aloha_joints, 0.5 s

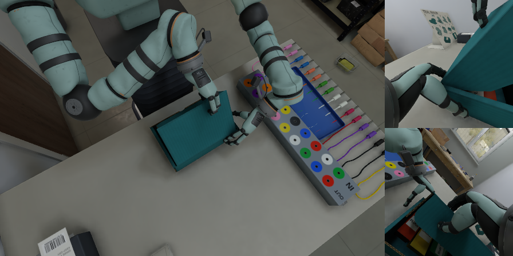R joints 53 16 -56 116 63 -137 124, 411 30 178, 13 1 -99, 99 6 13, 31, tips 13 18 104, 18 61 104, 4 62 104. L joints 33 21 -17 74 103 -90 13, 472 86 60, -44 -46 -77, -72 69 0, 81, tips 13 10 103, 17 -89 104, 4 -90 105. Torso joints 344. Base. Camera 621 -132 697, -30 16 -94, 48 88 0
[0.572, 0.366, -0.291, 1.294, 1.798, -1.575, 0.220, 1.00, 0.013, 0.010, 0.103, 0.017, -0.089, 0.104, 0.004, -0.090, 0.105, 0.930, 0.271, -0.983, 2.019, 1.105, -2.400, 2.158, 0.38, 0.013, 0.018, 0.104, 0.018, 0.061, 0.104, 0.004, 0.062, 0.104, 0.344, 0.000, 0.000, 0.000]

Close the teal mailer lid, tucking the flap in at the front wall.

[0.569, 0.368, -0.292, 1.302, 1.799, -1.575, 0.225, 1.00, 0.013, 0.011, 0.104, 0.019, -0.090, 0.104, 0.004, -0.090, 0.105, 0.845, 0.316, -1.259, 2.089, 0.661, -2.279, 2.235, 0.27, 0.013, 0.018, 0.104, 0.018, 0.062, 0.105, 0.004, 0.063, 0.105, 0.343, 0.000, 0.000, 0.000]
